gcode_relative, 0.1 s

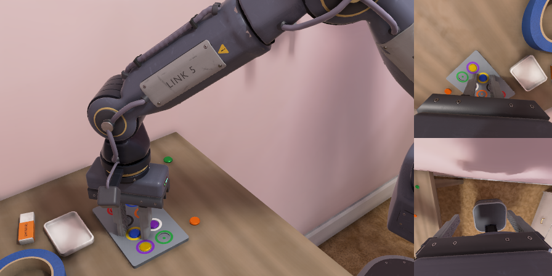R 441 63 989, 0 0 -100, 0 -100 0, 110. L 407 559 778, 1 0 -100, 84 55 1, 27. Camera -20 843 1299, 57 -60 -57, -72 -69 1

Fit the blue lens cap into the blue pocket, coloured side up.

T2 G91 G1 X0.0 Y0.0 Z0.0 A0.0 B0.0 C0.0 S10.2
